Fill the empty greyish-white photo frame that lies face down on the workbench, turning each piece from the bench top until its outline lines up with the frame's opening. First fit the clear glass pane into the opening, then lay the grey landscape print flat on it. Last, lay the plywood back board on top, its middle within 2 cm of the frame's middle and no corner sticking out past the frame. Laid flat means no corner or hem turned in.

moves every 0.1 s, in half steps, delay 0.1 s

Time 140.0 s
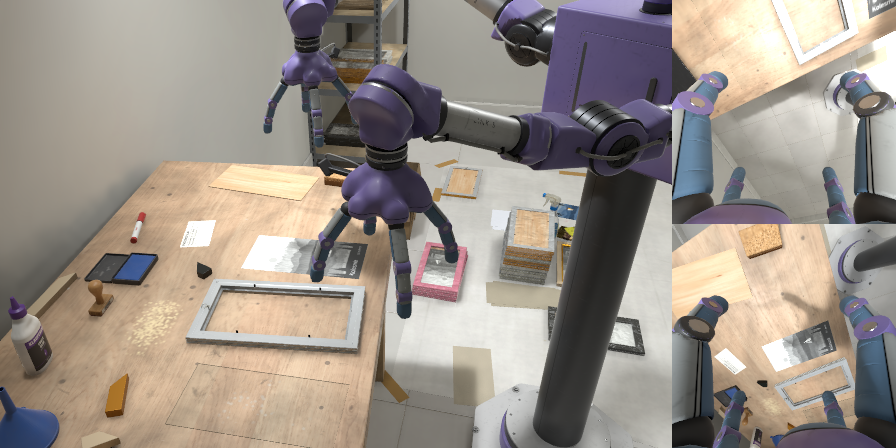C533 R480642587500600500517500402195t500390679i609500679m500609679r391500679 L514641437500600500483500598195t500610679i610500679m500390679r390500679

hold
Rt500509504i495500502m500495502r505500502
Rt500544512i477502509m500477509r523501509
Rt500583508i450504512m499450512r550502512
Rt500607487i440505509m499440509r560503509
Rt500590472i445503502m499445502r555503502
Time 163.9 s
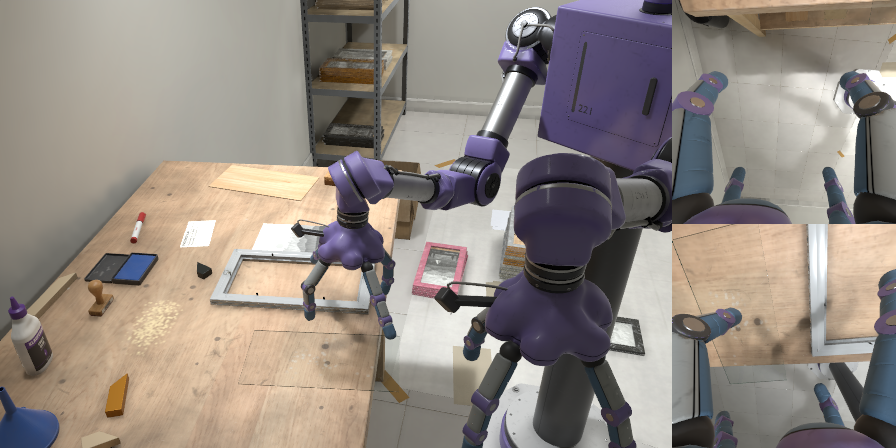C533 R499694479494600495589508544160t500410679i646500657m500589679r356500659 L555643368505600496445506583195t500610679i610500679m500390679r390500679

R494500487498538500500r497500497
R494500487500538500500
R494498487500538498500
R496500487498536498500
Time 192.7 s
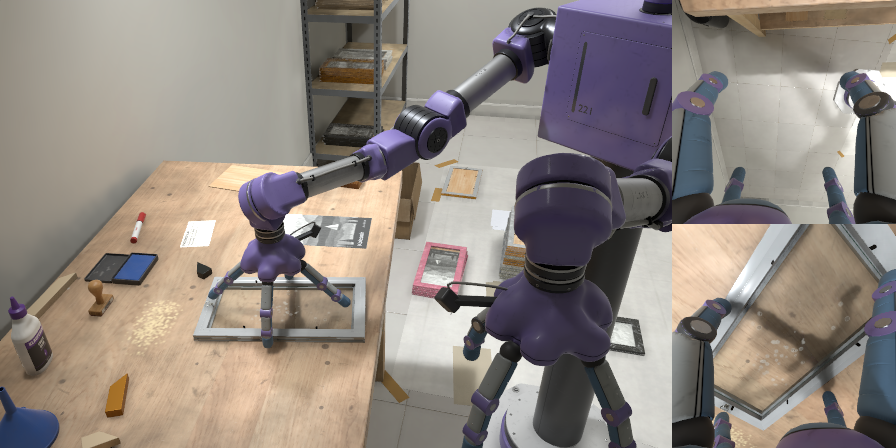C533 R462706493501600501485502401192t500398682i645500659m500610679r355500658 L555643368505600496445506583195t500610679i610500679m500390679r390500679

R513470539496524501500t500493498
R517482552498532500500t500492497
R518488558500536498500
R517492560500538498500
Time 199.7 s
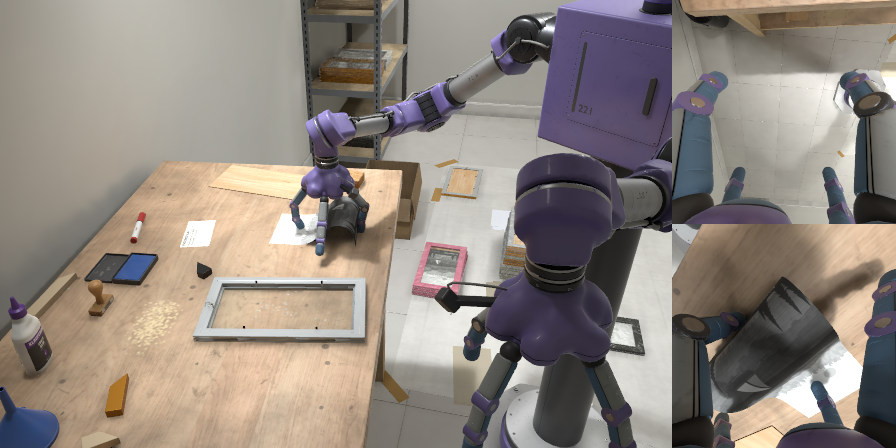C533 R488711576499600500401499516139t500418679i645500659m500576678r355500658 L555643368505600496445506583195t500610679i610500679m500390679r390500679

Rt500505500m500494500
Rt500504500
Rt500504500m500495500
Rt500504500m500495501
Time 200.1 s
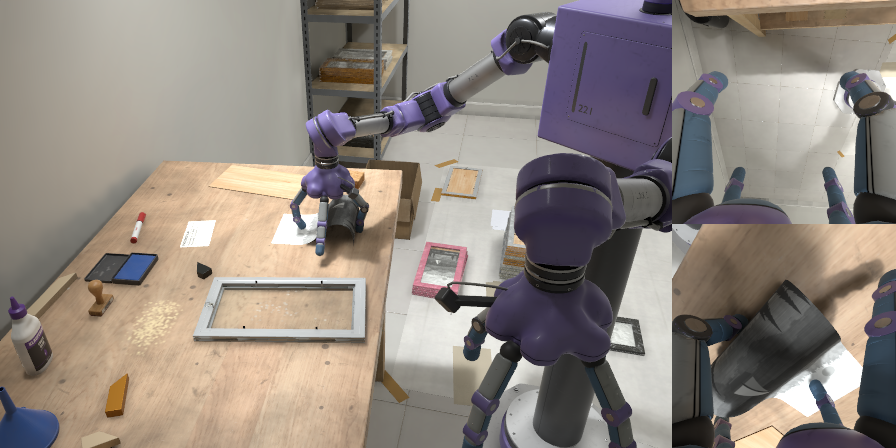C533 R488711576499600500401499516129t500423679i645500659m500572678r355500658 L555643368505600496445506583195t500610679i610500679m500390679r390500679

Rt500505500m500495501
Rt500505500m500495500
Rt500505500m500495500
Rt500505500m500495500
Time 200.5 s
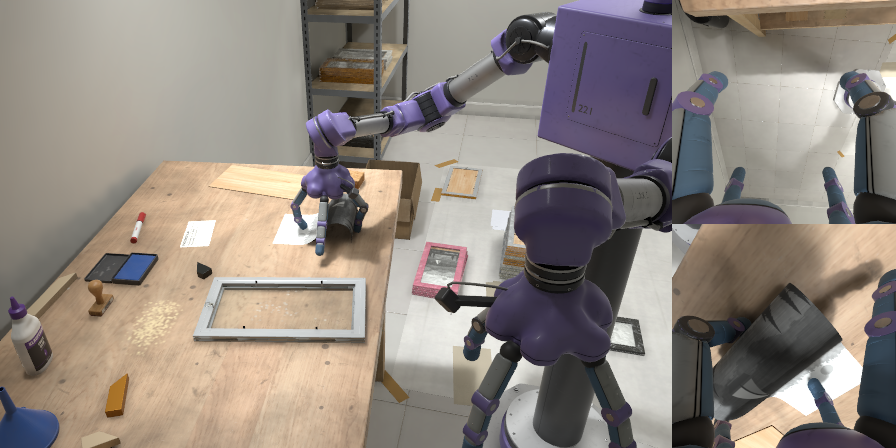C533 R488711576499600500401499516120t500428679i645500659m500568678r355500658 L555643368505600496445506583195t500610679i610500679m500390679r390500679

Rt500505500m500495500
Rt500505500
Rt500505500m500495500
Rt500505500m500495500
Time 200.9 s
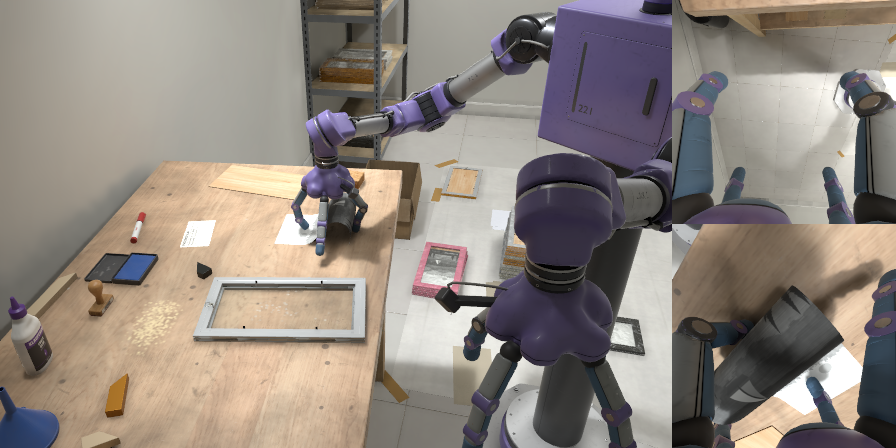C533 R488711576499600500401499516112t500433679i645500659m500564678r355500658 L555643368505600496445506583195t500610679i610500679m500390679r390500679

Rt500505500
Rt500505500m500496500
Rt500505500m500496500
Rt500505500m500496500
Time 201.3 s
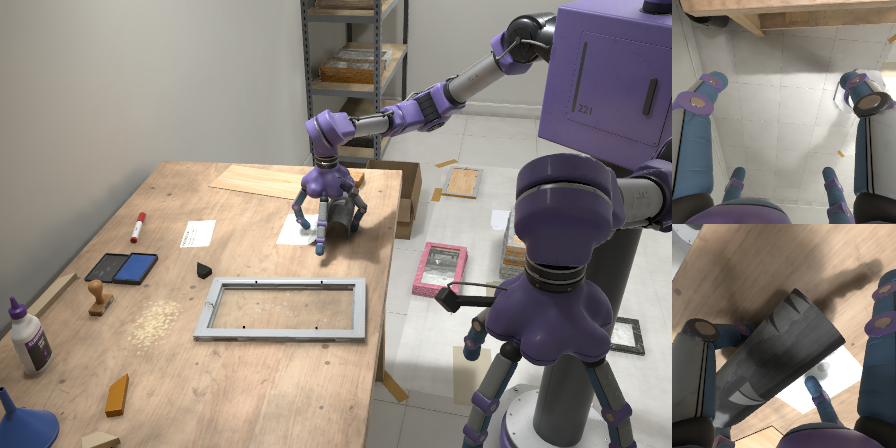C533 R488711576499600500401500516103t500437679i645500659m500560678r355500658 L555643368505600496445506583195t500610679i610500679m500390679r390500679

Rt500505500m500496500
Rt500505500m500496500
R500502502t500505500m500496501
Rt500505500m500501501
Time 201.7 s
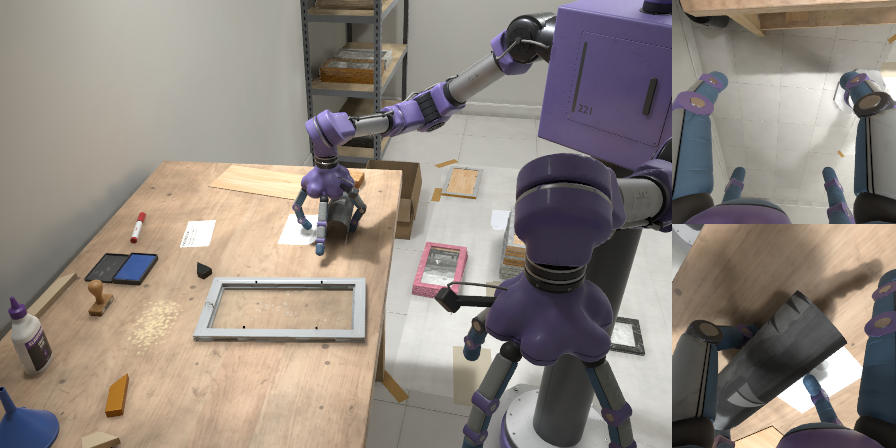C533 R488711576500600500401500516095t500442679i645500659m500556678r355500658 L555643368505600496445506583195t500610679i610500679m500390679r390500679

R500502500t500505500
Rt500505500
Rt500505500
Rt500505500
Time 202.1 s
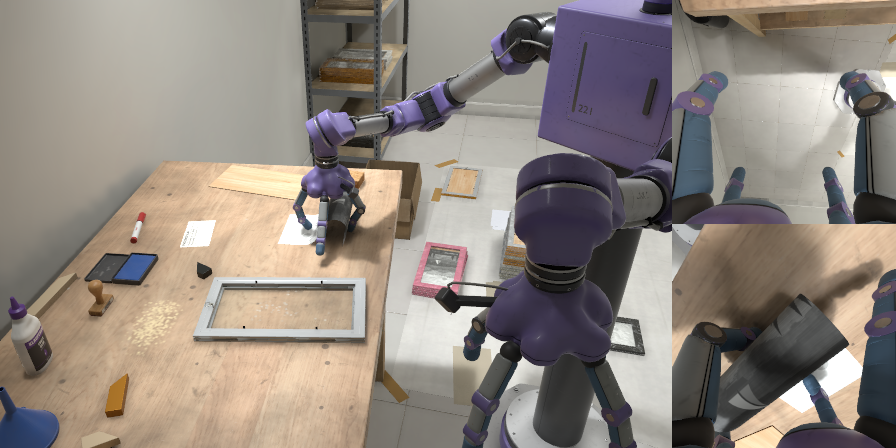C533 R488711576499600500401499515090t500448679i645500659m500557679r355500658 L555643368505600496445506583195t500610679i610500679m500390679r390500679

Rt500505500
Rt500505500
Rt500505500
Rt500505500
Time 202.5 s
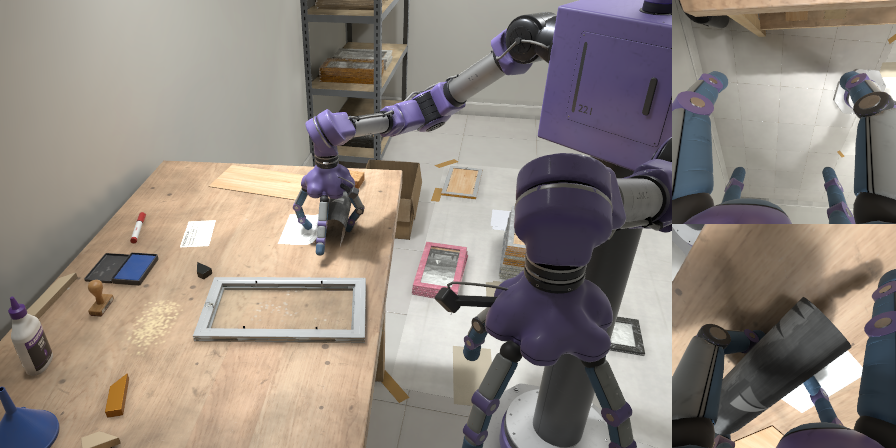C533 R488711576500600500401500515084t500453679i645500659m500557679r355500658 L555643368505600496445506583195t500610679i610500679m500390679r390500679

R498502500t500505500
Rt500505500
Rt500505500
Rt500505500
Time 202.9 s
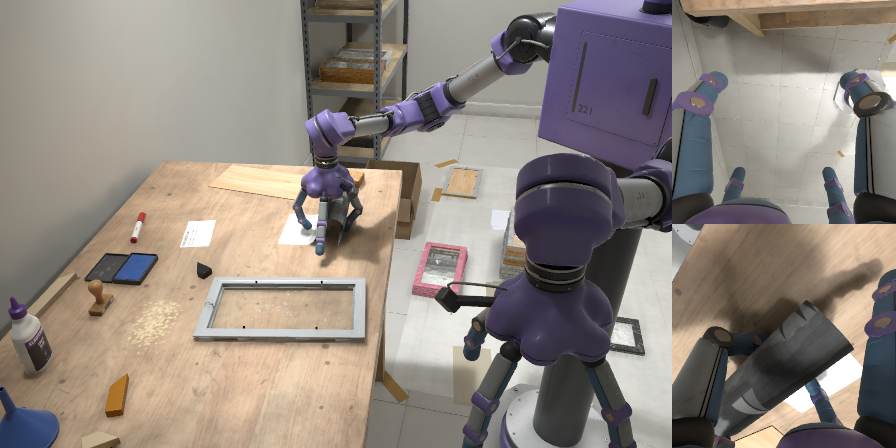C533 R488711576500600500401500516079t500459679i645500659m500557679r355500658 L555643368505600496445506583195t500610679i610500679m500390679r390500679

Rt500505500m500501500
Rt500505500
Rt500505500
Rt500505500
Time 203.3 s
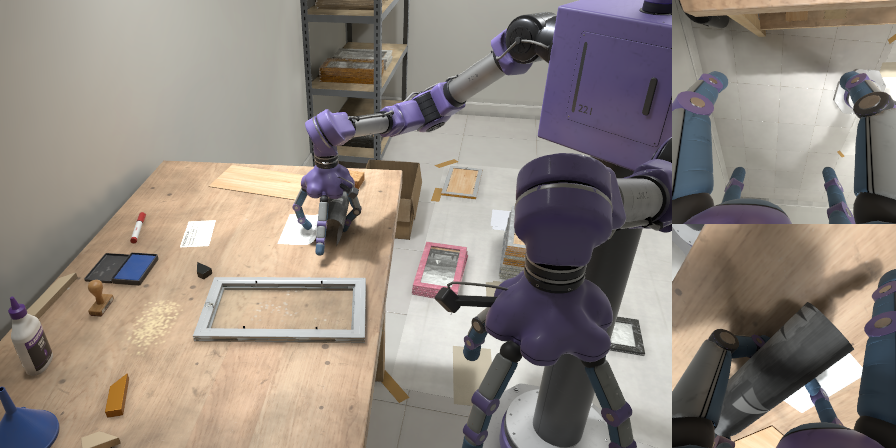C533 R488711576500600500401500516073t500464679i645500659m500557679r355500658 L555643368505600496445506583195t500610679i610500679m500390679r390500679

Rt500505500
Rt500505500
Rt500505500
Rt500505500
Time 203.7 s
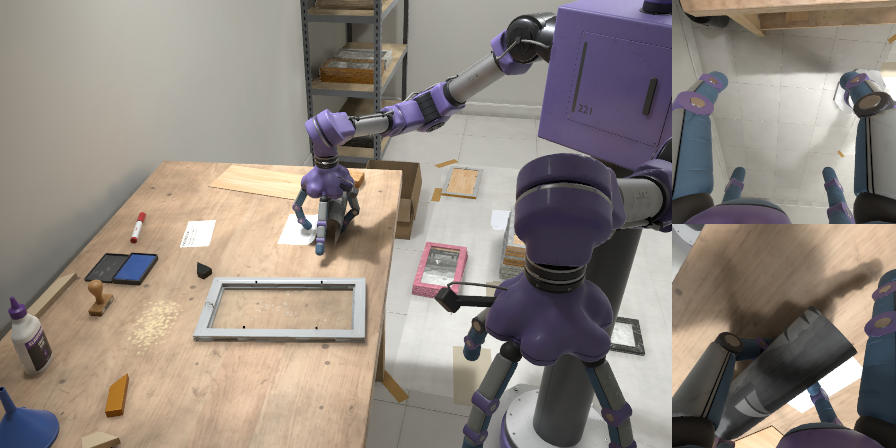C533 R488711576500600500401500516068t500470679i645500659m500557679r355500658 L555643368505600496445506583195t500610679i610500679m500390679r390500679

Rt500505500
Rt500505500
Rt500505500
Rt500505500
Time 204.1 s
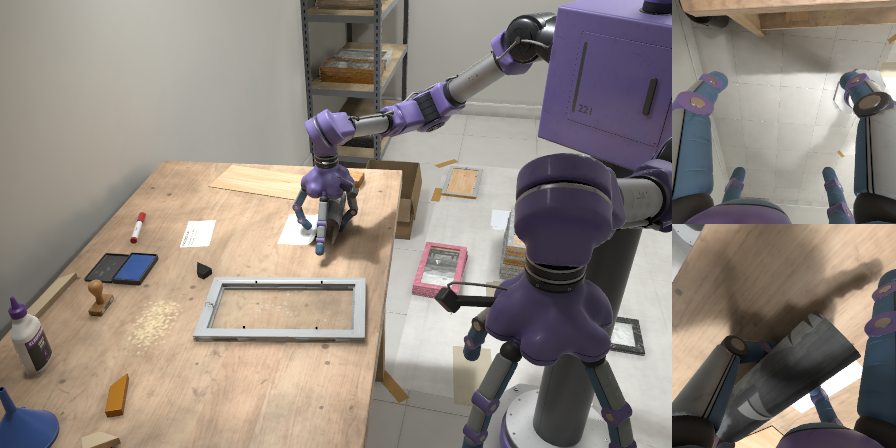C533 R488711576500600500401500516062t500476679i645500659m500557679r355500658 L555643368505600496445506583195t500610679i610500679m500390679r390500679

R500502502t500505500
Rt500505500
Rt500505500
Rt500505500
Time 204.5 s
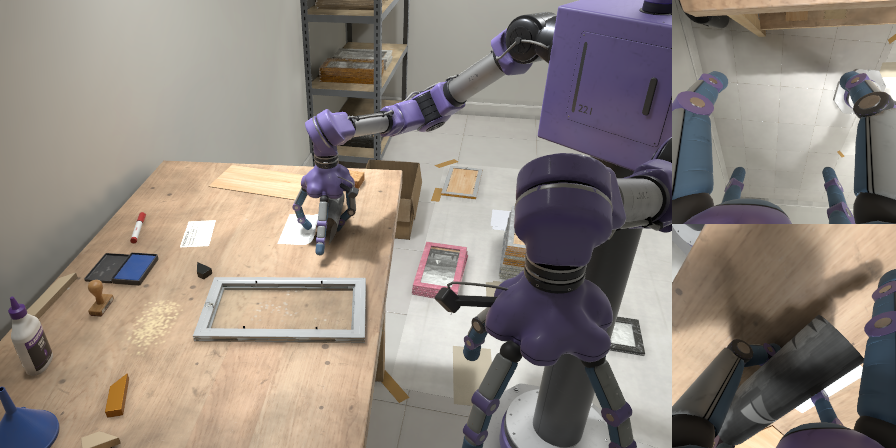C533 R488711576500600500401500516056t500482679i645500659m500557679r355500658 L555643368505600496445506583195t500610679i610500679m500390679r390500679

Rt500505500
Rt500505500
Rt500505500
Rt500505500
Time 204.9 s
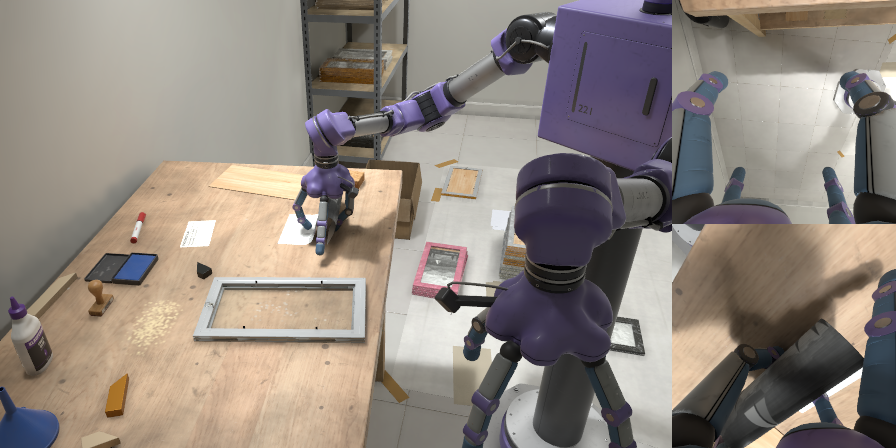C533 R488711576500600500401500516049t500489679i645500659m500557679r355500658 L555643368505600496445506583195t500610679i610500679m500390679r390500679

Rt500505500
Rt500505500
Rt500506501
Rt500505501m500497500
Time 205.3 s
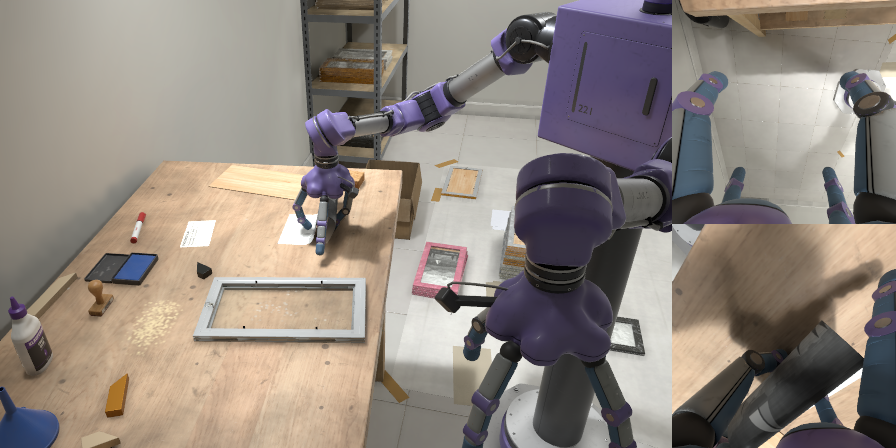C533 R488711576500600500401500515043t500495680i645500659m500557679r355500658 L555643368505600496445506583195t500610679i610500679m500390679r390500679

R498504500t500505496i499500501m500490498r503500503
Rt500508493i495500504m500484497r508500506
R500502500t500509493i491500507m500484496
Rt500507498i492500507m500488497r508500506
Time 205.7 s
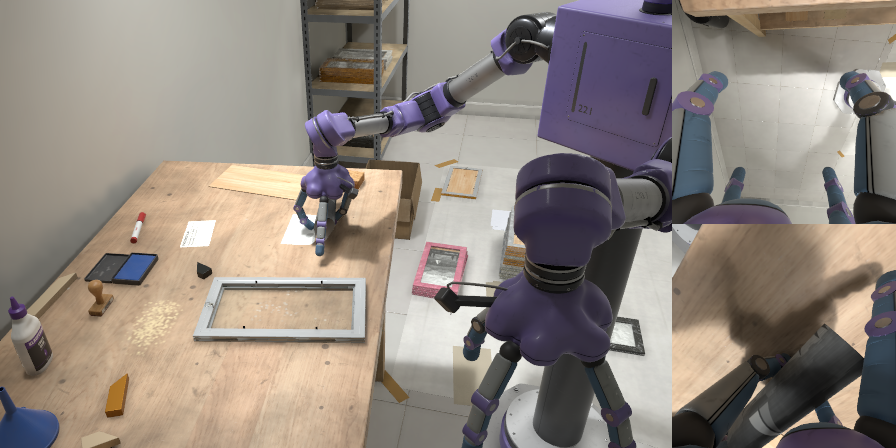C533 R488711576500600500401500516019t500505674i640500663m500543676r361500663 L555643368505600496445506583195t500610679i610500679m500390679r390500679

R500500500i492500506r508500506
Ri492500506m500496499r508500505
R500502500t500502500i492500505m500497500r508500505
R500504500i493500504m500497500r508500505
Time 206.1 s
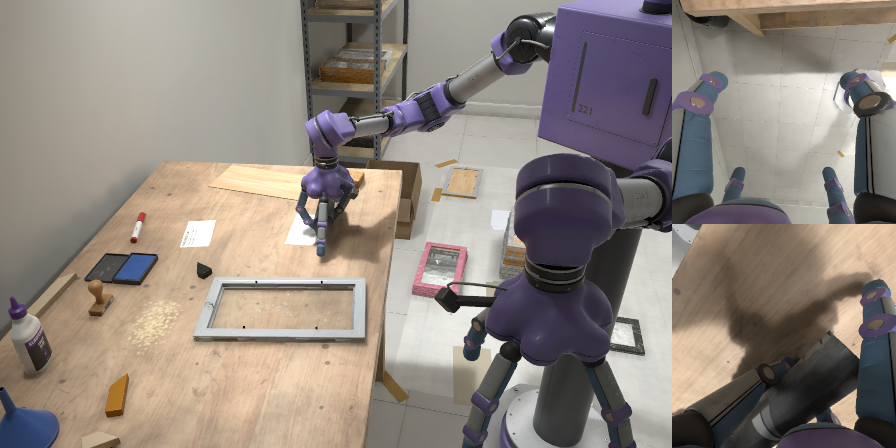C533 R488711576499600500401500516008t500509674i630500670m500536674r371500670 L555643368505600496445506583195t500610679i610500679m500390679r390500679

Ri495500503r508500505
R500504500i494500503m500498500r509500505
R500504500i494500503m500498500r508500504
R500504500
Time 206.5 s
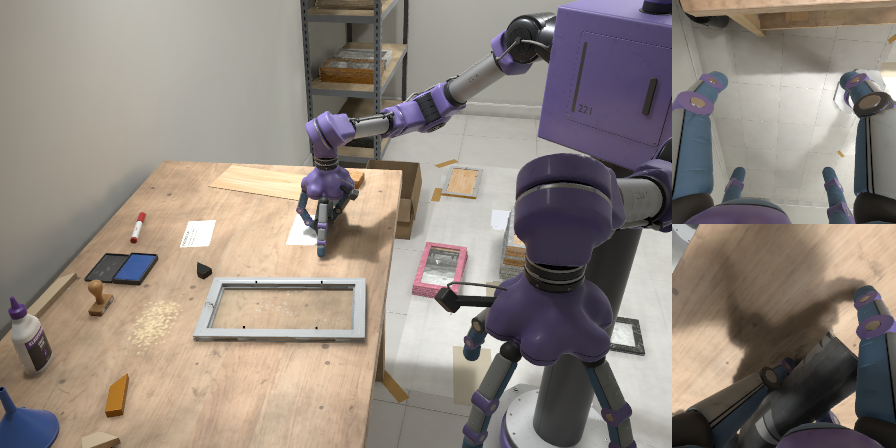C533 R488712576499600500401499516005t500510674i622500674m500534674r380500675 L555643368505600496445506583195t500610679i610500679m500390679r390500679

R500504500i495500502r504500502
Ri496500502
Ri496500502
Ri497500501
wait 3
R500498500
R500488500
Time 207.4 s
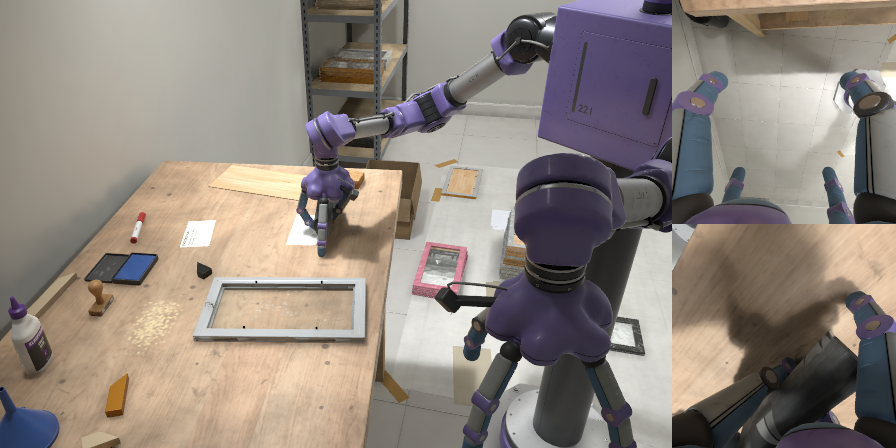C533 R488712576499600500401499516005t500509674i616500677m500534674r383500677 L555643368505600496445506583195t500610679i610500679m500390679r390500679

R500470500m500499500
R500450500
R500428498
R499416496m500499500
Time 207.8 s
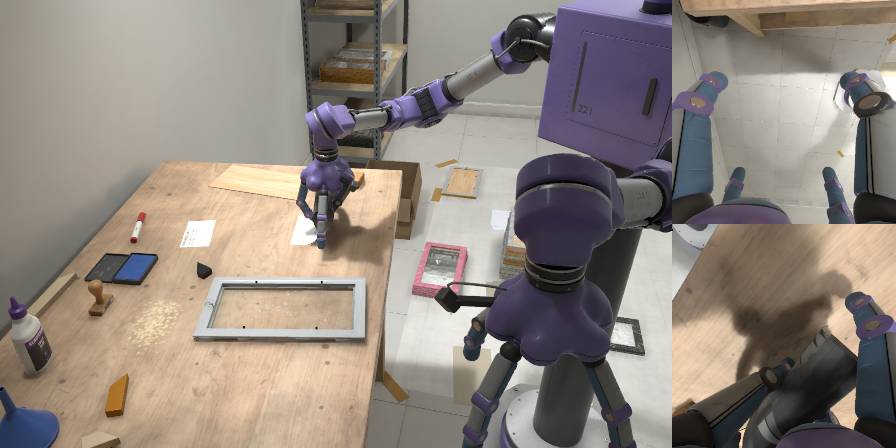C533 R488702576499600500401499516004t500510674i616500677m500533674r384500677 L555643368505600496445506583195t500610679i610500679m500390679r390500679

R495412485499498506500
R489416470498498510500
R483434448495498513500
R476454430495498515500
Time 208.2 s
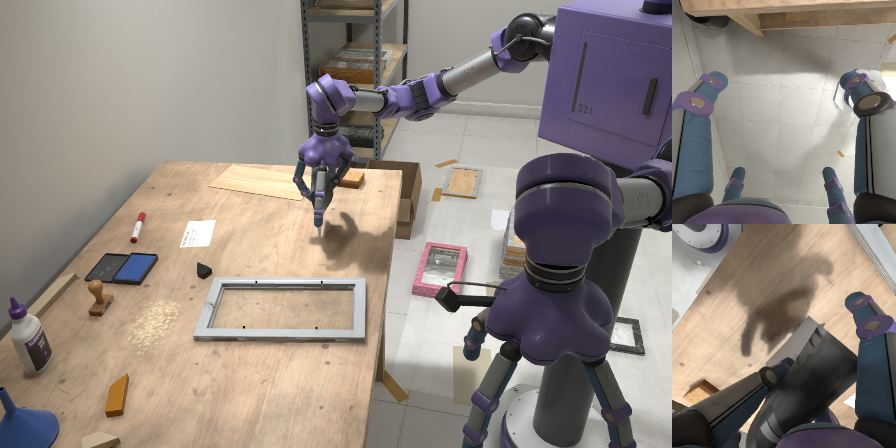C533 R486685570493600498401493514003t500510674i616500677m500532674r384500677 L555643368505600496445506583195t500610679i610500679m500390679r390500679

R473478418495498515500
R469494407495496515500
R467502402493496513500
R467502402494496509500
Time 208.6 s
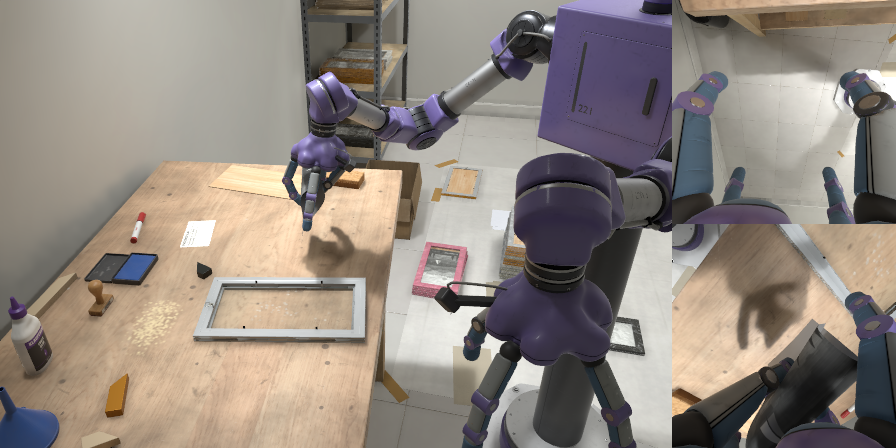C533 R479682552483598493402484513003t500510674i616500677m500532674r384500677 L555643368505600496445506583195t500610679i610500679m500390679r390500679

R467502404
R465502402500498500500
R465500402501496496500
R465500402501496492500
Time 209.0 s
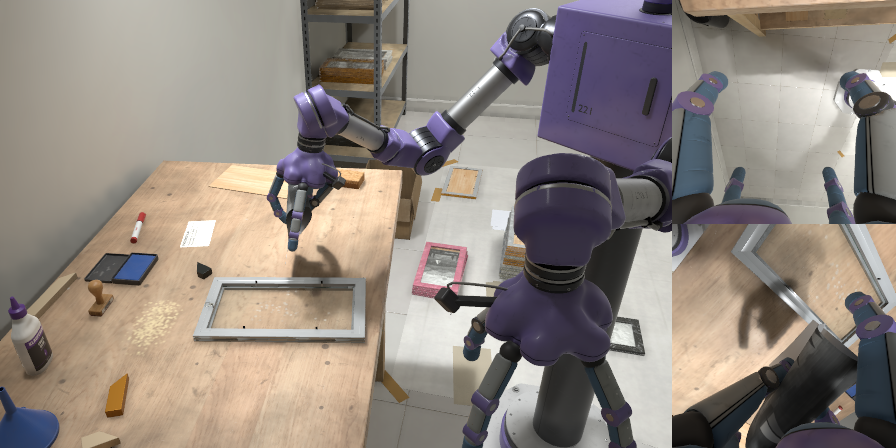C533 R471682531484598492402485511003t500510674i616500677m500532674r384500677 L555643368505600496445506583195t500610679i610500679m500390679r390500679

R465502404504496491500
R465502404506496489500
R468504411508496487500
R471506417508498487500
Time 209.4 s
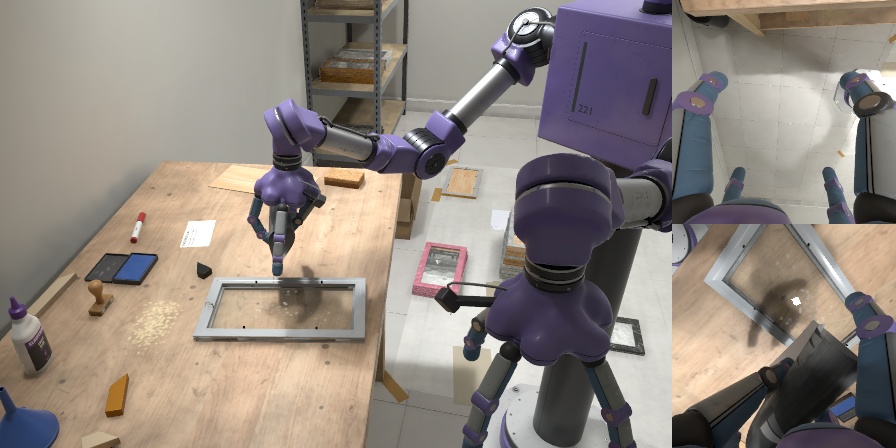C533 R464682512494600496400494508003t500510674i616500677m500532674r384500677 L555643368505600496445506583195t500610679i610500679m500390679r390500679

R475512428506498491500
R479514437503498494500
R483514452502498498500
R486512465
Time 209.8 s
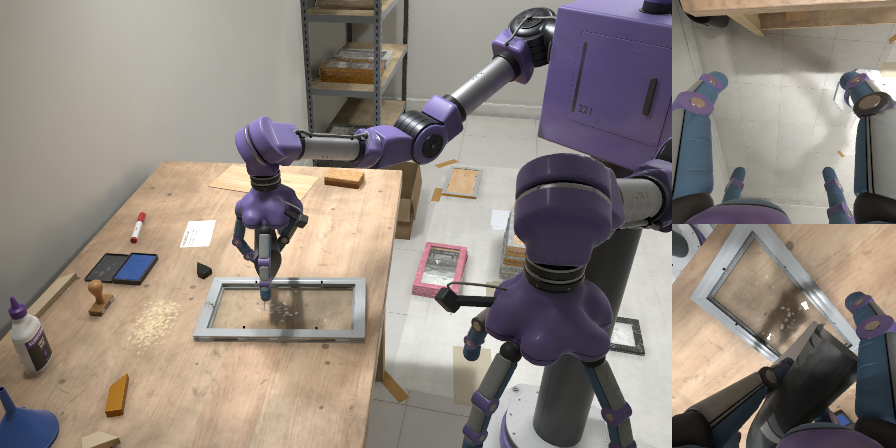C533 R460684499501600500400501506003t500510674i616500677m500532674r384500677 L555643368505600496445506583195t500610679i610500679m500390679r390500679

R491510482
R497506493
hold
hold
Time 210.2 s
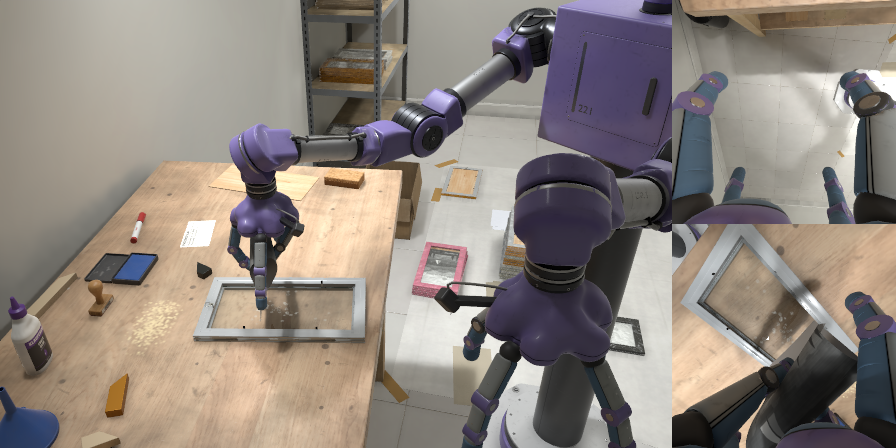C533 R459685497500600500400500506003t500510674i616500677m500532674r384500677 L555643368505600496445506583195t500610679i610500679m500390679r390500679

hold
hold
hold
R498508498
R499518496
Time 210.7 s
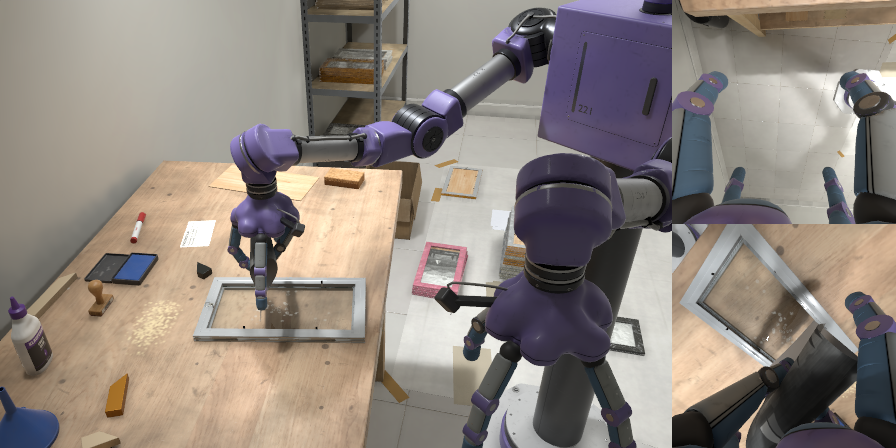C533 R459686496499600500400499506003t500510674i616500677m500532674r384500677 L555643368505600496445506583195t500610679i610500679m500390679r390500679

R503530494
R511538496
R518544499
R524544500
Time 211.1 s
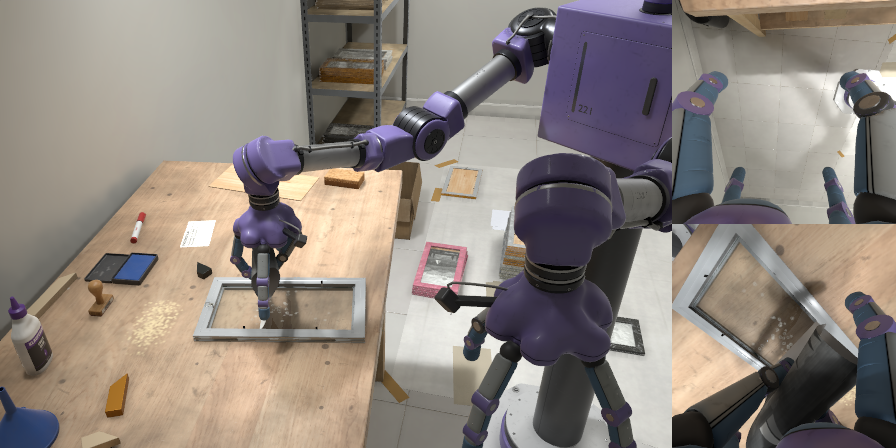C533 R461693496500600500400500506003t500510674i616500677m500532674r384500677 L555643368505600496445506583195t500610679i610500679m500390679r390500679

R530542502
R534538502
R538536503
R536534501
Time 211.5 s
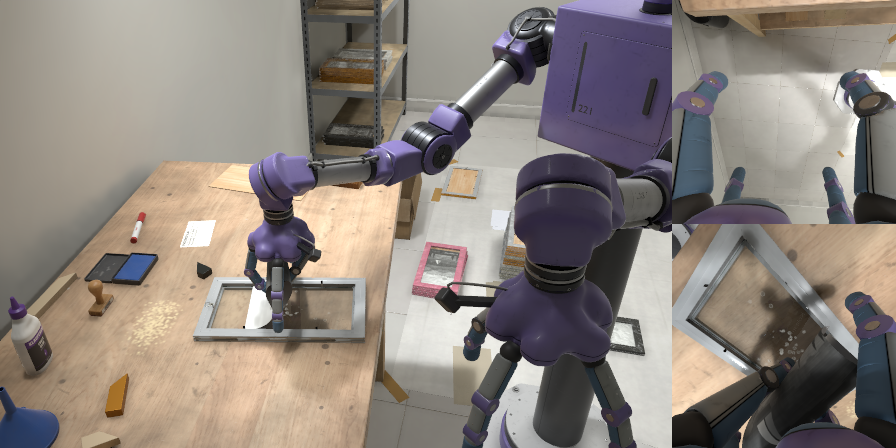C533 R467701496499600500400499506003t500510674i616500677m500532674r384500677 L555643368505600496445506583195t500610679i610500679m500390679r390500679

R531532500
R520528500
R510522500500500498500
R504516501
